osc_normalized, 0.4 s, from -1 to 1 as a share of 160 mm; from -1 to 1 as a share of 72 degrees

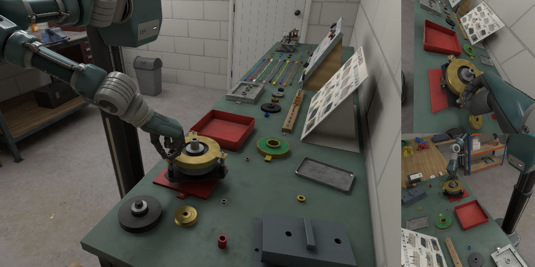R 378 -346 123, -1 0 -100, 69 72 0, 4, tips 16 36 124, 23 55 125, 6 56 126, -10 42 56, -22 42 52. Base. Camera 713 -849 534, -37 78 -51, 91 42 -2

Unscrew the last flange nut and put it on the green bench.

[0.005, 0.007, 0.003, 0.001, 0.000, 0.596, 1.00, -0.009, 0.002, -0.002, 0.000, 0.000, 0.000, 0.000, 0.000, 0.000, -0.002, 0.005, -0.006, -0.003, 0.005, -0.007, 0.000, 0.000, 0.000]
